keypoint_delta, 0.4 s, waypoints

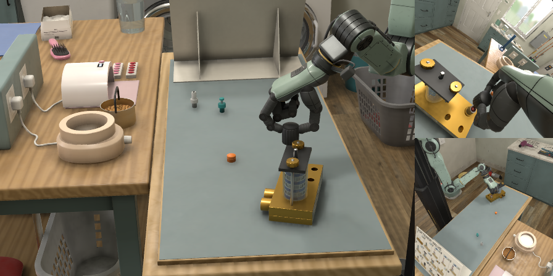R 161 669 1381, -1 100 0, -99 -1 14, 17, tips 22 30 129, 23 80 131, 8 53 76, -14 51 68. Base. Camera 808, -1 44 90, 100 3 0

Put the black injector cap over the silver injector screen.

R505530504488501503518501498t499504498i501492497m500500500r500500500 B501500500
